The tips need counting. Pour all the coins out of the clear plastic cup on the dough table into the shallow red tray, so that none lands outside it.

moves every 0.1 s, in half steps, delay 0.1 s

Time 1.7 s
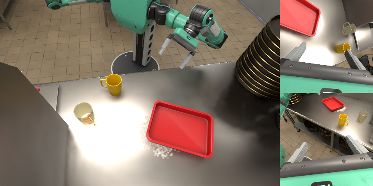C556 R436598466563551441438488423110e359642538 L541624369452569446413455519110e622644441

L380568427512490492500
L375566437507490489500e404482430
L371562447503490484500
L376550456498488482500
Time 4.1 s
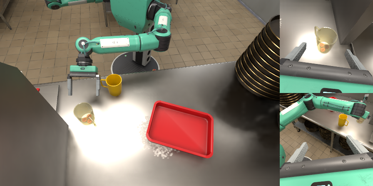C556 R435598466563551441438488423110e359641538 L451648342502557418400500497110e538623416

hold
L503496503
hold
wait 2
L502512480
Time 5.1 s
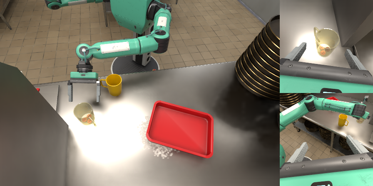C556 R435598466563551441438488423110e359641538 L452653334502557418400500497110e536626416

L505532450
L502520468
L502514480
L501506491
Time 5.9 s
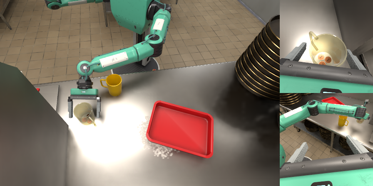C556 R435598466563551441438488423110e359641538 L453662321502557418400500497110e531632416

L501498502500500500496
hold
L501498502500500500496
hold
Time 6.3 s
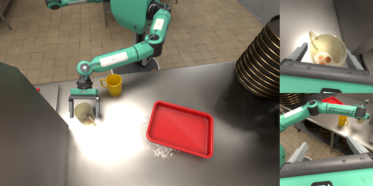C556 R435598466563551441438488423110e359641538 L453662321502557418400500497102e530632416

L501496504500500500496
hold
L503498501500500500496
L503498501
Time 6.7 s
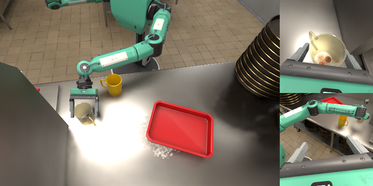C556 R435598466563551441438488423110e359641538 L452662322502557418400500497090e530632416

L501498502500500500496
hold
L501498504498500501496
L503498503
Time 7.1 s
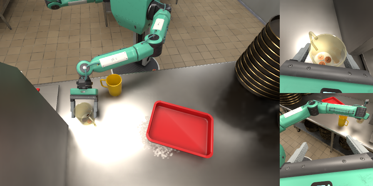C556 R435598466563551441438488423110e359641538 L452662321502557418400500497086e530632416

L503498501500500500496
hold
L501498502500500500496
hold
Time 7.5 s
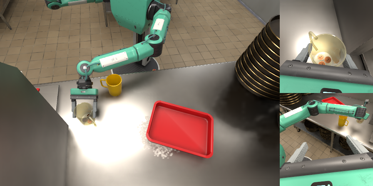C556 R435598466563551441438488423110e359641538 L453662321502557418400500497077e530632416

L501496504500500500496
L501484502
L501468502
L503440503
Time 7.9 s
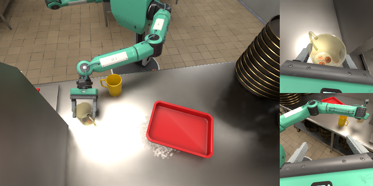C556 R435598466563551441438488423110e359641538 L452662321502557418400500497077e530632416

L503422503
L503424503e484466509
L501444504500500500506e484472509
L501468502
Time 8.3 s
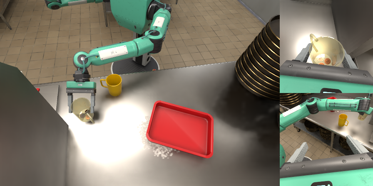C556 R435598466563551441438488423110e359641538 L453648322502557418400500497078e529626417

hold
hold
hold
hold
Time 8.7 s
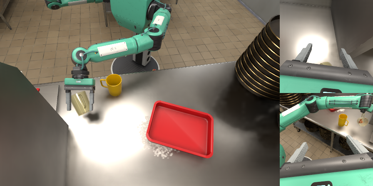C556 R435598466563551441438488423110e359642538 L452645322502557418400500497078e528624418

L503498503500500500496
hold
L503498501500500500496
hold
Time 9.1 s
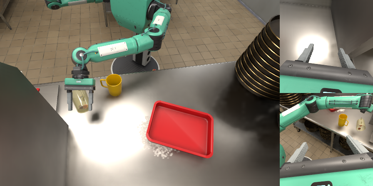C556 R435598466563551441438488423110e359641538 L453645322502557418400500497065e529624418

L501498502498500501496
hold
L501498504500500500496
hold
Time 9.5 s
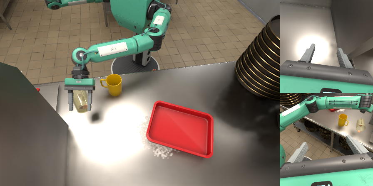C556 R435598466563551441438488423110e359641538 L452645321502556417400500497061e529624418

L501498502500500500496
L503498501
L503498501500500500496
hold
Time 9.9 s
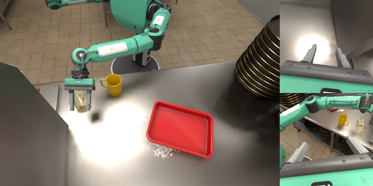C556 R435598466563551441438488423110e359641538 L452645321502557418400500497053e529624418

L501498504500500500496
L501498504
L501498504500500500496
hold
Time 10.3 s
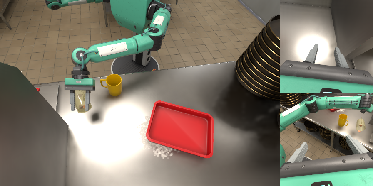C556 R435598466563551441438488423110e359641538 L452645322502557418400500497041e529624418

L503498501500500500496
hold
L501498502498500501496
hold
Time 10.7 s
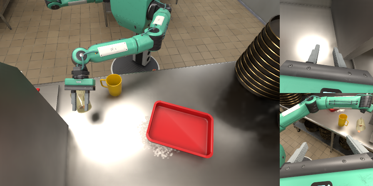C556 R435598466563551441438488423110e359641538 L453645321503557418400500497033e529624418

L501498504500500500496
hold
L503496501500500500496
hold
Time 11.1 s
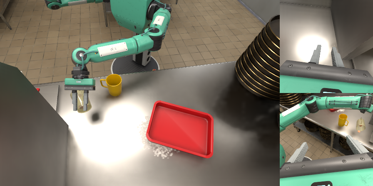C556 R435598466563551441438488423110e359641538 L452645322502557418400500497029e529624418

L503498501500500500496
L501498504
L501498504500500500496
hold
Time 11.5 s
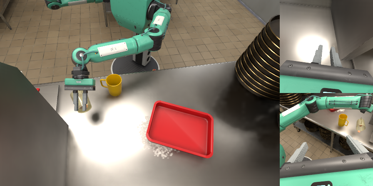C556 R435598466563551441438488423110e359641538 L453645321503557418400500497021e529624418

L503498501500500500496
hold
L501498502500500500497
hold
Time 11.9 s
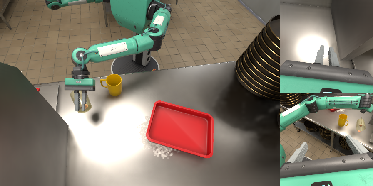C556 R435598466563551441438488423110e359641538 L453645321503557418400500497013e529624418

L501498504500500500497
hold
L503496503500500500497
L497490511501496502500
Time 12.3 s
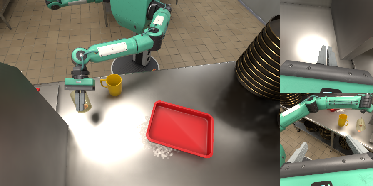C556 R435598466563551441438488423110e359641538 L452645322503557418400501497000e529624418

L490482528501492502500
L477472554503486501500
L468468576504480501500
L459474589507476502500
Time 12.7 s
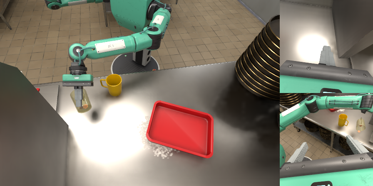C556 R435598466563551441438488423110e359641538 L449641329508558419401500490000e524621420

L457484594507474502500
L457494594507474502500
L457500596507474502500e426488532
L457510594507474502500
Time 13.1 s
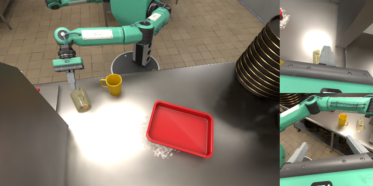C556 R435598466563551441438488423110e359641538 L441638345520561424403499474000e515619423

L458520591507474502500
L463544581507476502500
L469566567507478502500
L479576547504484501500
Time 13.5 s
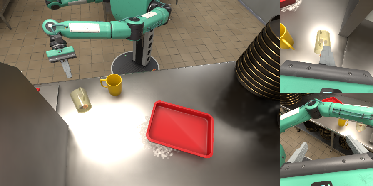C556 R435598467563551441438488423110e359641538 L432643364532565431410499457000e502619430

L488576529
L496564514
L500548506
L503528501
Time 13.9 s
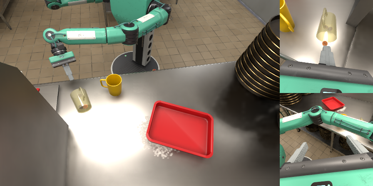C556 R435598466563551441438488423110e359641538 L428659371537566435413500451000e498628431

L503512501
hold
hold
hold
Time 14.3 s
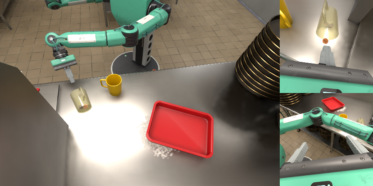C556 R435598467563551441438488423110e359641538 L428663371537566435413500451000e498630430

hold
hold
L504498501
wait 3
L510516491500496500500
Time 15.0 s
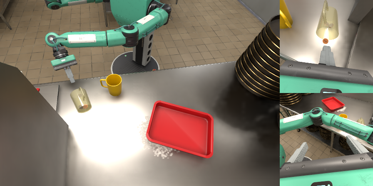C556 R435598466563551441438488423110e359641538 L428663371537566435413500451000e498630430

L515536481500494500500
L519550473
L521548472e506522494
L520538477501500502500
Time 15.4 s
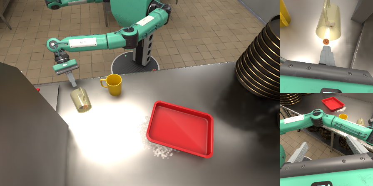C556 R435598466563551441438488423110e359641538 L431670366538566436414500449000e499634429

L515524482
L511512488
L509506489
L510502491
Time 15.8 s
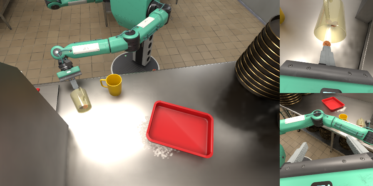C556 R435598466563551441438488423110e359641538 L433675363538567436414500449000e500636428

L511500488
L512500486
L512500486
L511500488
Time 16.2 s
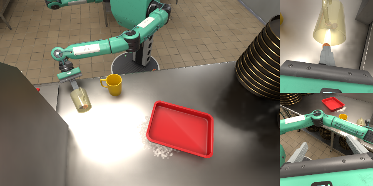C556 R435598467563551441438488423110e359641538 L434675360538567436414500449000e501636427

L510500491
L508498491
L508498491
hold
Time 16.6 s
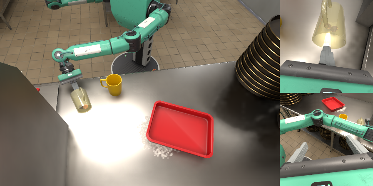C556 R435598466563551441438488423110e359642538 L436675358538567436414500449000e502636427

L503496501
L494488514
L488474527500500500540
L486452530500500500540
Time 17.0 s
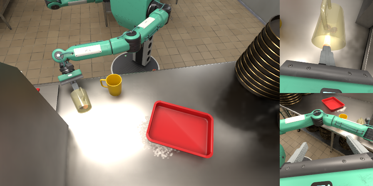C556 R435598466563551441438488423110e359641538 L435674359538567436414500449000e501635427

L490436522500500500540
L497432511500500500540
L501438504500500500540
L503460501500500500540
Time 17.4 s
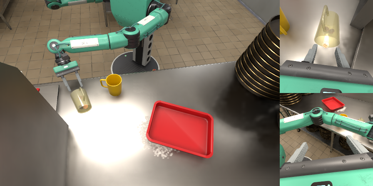C556 R435598467563551441438488423110e359641538 L433662363538567436414500449071e500629429

L503484501500500500530
hold
hold
hold
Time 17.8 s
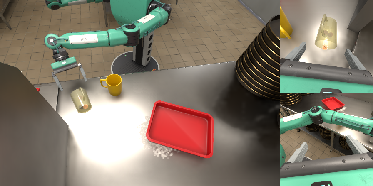C556 R435598466563551441438488423110e359641538 L433659363538567436414500449110e499628429

L511508488
L521520472500502500500
L531538454
L537546444500502500500
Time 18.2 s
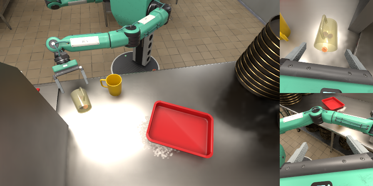C556 R435598467563551441438488423110e359641538 L436663357538567436414500449110e502630428

L533544452
L524530465
L515518481
L509512489e495504504
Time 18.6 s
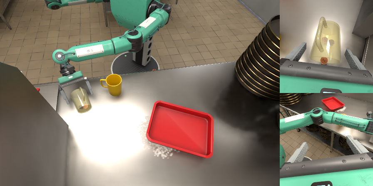C556 R435598466563551441438488423110e359641538 L441670349538567436414500450110e504635426

L505506496
hold
hold
L503498503500500500496
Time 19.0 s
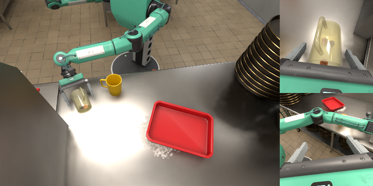C556 R435598466563551441438488423110e359641538 L441671348537567436413500450110e504634426

hold
L503496501500500500496
L503496501
L503498501500500500496
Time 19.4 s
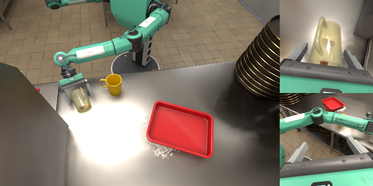C556 R435598466563551441438488423110e359641538 L441671348538567436413501450102e504634426

hold
L503498503498500501496
hold
L503498501501500502496
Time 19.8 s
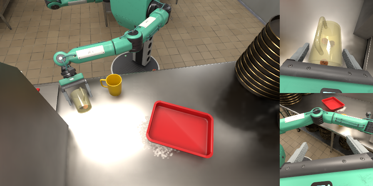C556 R435598466563551441438488423110e359641538 L441671348538566435413500450094e504634426

hold
L503498501500500500496
L503498503
L503498503500500500496
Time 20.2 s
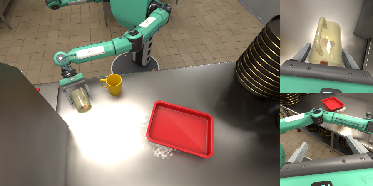C556 R435598466563551441438488423110e359641538 L441671348537567436413500450086e504634426

hold
L503498501500500500496
hold
L503498501500500500496
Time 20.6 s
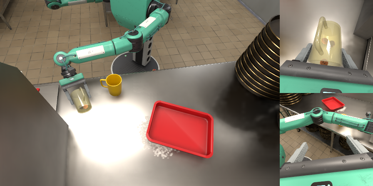C556 R435598466563551441438488423110e359641538 L441671348537567436413500450078e504634426

hold
L501492504503502503500
L501484504511504507500
L502470506520504510500
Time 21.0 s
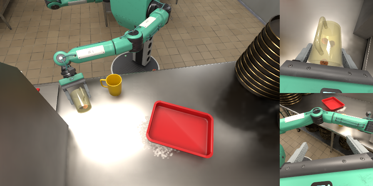C556 R435598466563551441438488423110e359641538 L441670349535570437413500451078e505633425

L505454509525504513500
L507436515528506514500
L512418519528506516500
L520412523525504513500
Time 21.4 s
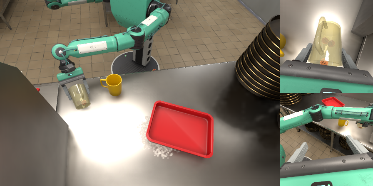C556 R435598466563551441438488423110e359641538 L442658351525584451411500454078e507626425

L526412527518504511500
L523432524511504507500
L514464512505502503500
hold
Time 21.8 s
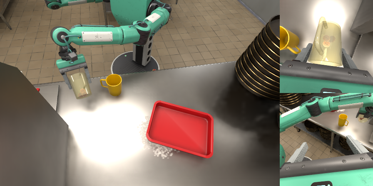C556 R435598467563551441438488423110e359641538 L446644355519589459410500457078e512620424

hold
hold
L503498503
hold
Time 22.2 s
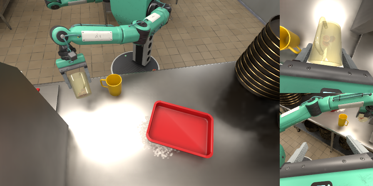C556 R435598466563551441438488423110e359641538 L446645355520589459410500457078e511620424

L504498505
hold
hold
hold
L518488492500498500500
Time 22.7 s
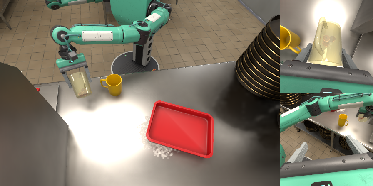C556 R435598466563551441438488423110e359641538 L446645355520589459410500457078e512620424

L540478481500496500500
L569468467500494500500e529480493
L588464459500492500500
L599466455498490501500
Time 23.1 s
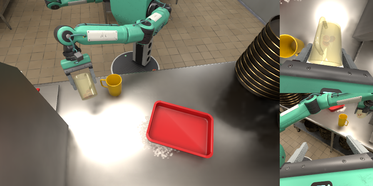C556 R435598466563551441438488423110e359642538 L458639349522589460412500453078e519617422

L602474457498490501500
L605484460500492500500
L605490462500492500500
L605496462497492499500
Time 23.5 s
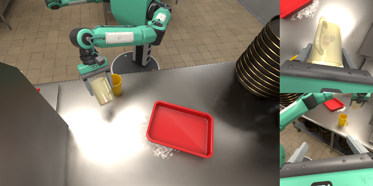C556 R435598466563551441438488423110e359642538 L479636340524589461415500448078e533617418

L605498462497490497500
L606498464497492497500e556502492
L606496464497492497500e556500497
L606494464495492497500e551502496
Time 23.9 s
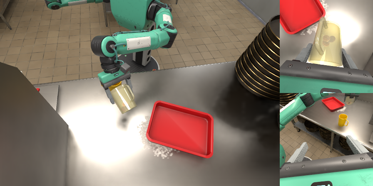C556 R435598466563551441438488423110e359642538 L501636331528588461418500442078e547617416

L603496462494490496500e544504500
L605496462492490494500
L603496462492492494500
L607500461492492494500
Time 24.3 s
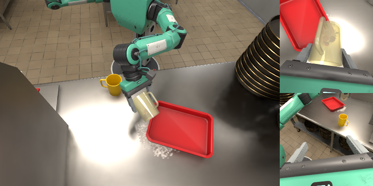C556 R435598466563551441438488423110e359642538 L523636323533585459422500437078e558618416

L606506464492492494500
L606512464491492492500
L602516465491492492500
L600522464494490494500
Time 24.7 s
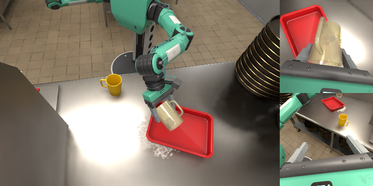C556 R436598466563551441438488423110e359642538 L542638315538582457425500433078e565620416

L602528463494490494500e515514501
L596534467494492494500e515516500
L595538469494492494500e510520497
L586540472494492496500e501522496
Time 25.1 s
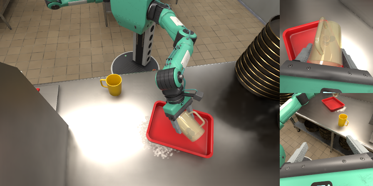C556 R436598466563551441438488423110e359642538 L566647307545578457431500428078e571624416

L572536477497494497500
L553530483497496499500
L536520488497496499500
L520510496
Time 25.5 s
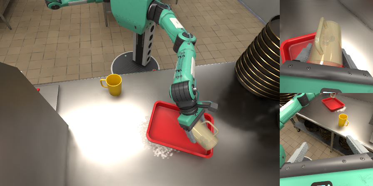C556 R436598466563551441438488423110e359642538 L577653302548577457433500426078e571627416

hold
hold
hold
hold
hold
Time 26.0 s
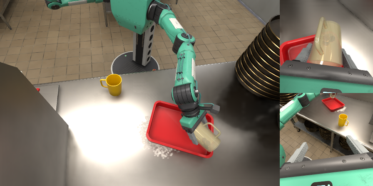C556 R436598466563551441438488423110e359642538 L579654301548576457434500425078e570628415

L496494506
L494492506
hold
hold
